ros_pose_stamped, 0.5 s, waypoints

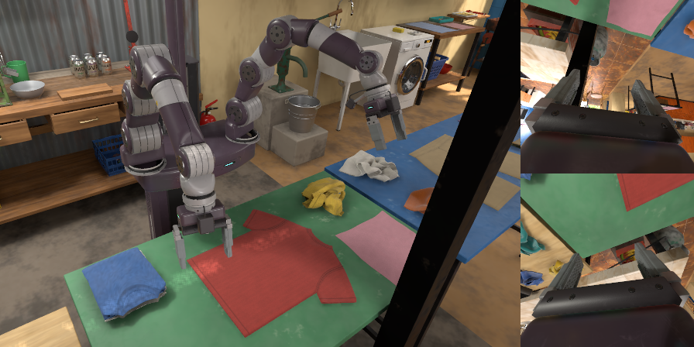R 536 -247 1093, 24 -6 -97, 26 97 0, 94. L 569 334 1239, 55 3 -83, -6 100 0, 94. Base. Camera 1064 -542 1709, -65 53 -55, 61 79 6
right_pose: {position: {x: 0.5359, y: -0.2471, z: 1.0927}, orientation: {x: 0.128, y: 0.984, z: -0.015, w: 0.126}}
right_gripper: {position: 0.0940}
left_pose: {position: {x: 0.5692, y: 0.3339, z: 1.2385}, orientation: {x: -0.027, y: 0.957, z: 0.009, w: 0.287}}
left_gripper: {position: 0.0940}
base: {forward: 0.0000, left: 0.0000, turn_left: 0.000}

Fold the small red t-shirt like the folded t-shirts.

right_pose: {position: {x: 0.5218, y: -0.2428, z: 1.0885}, orientation: {x: 0.090, y: 0.988, z: -0.016, w: 0.121}}
right_gripper: {position: 0.0378}
left_pose: {position: {x: 0.5546, y: 0.3243, z: 1.2295}, orientation: {x: 0.008, y: 0.962, z: 0.010, w: 0.274}}
left_gripper: {position: 0.0447}
base: {forward: 0.0006, left: 0.0004, turn_left: 0.000}
